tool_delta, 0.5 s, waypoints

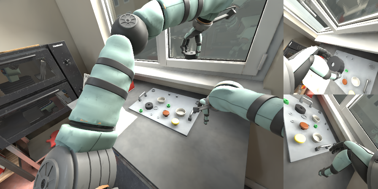R 216 396 367, 0 100 1, 15 -1 99, 66, tips 12 0 104, 20 79 105, 5 78 105. L 197 151 510, 1 100 0, 43 -1 -90, 47, tips 12 -8 104, 20 -68 105, 5 -67 105. Base. Head 54 26. Camera 498, -9 54 84, 99 17 0

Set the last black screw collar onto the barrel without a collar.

R500501501500501500500t500501500i500499500 L500499501500500500485t501481497i499511498m500509497 B506586552
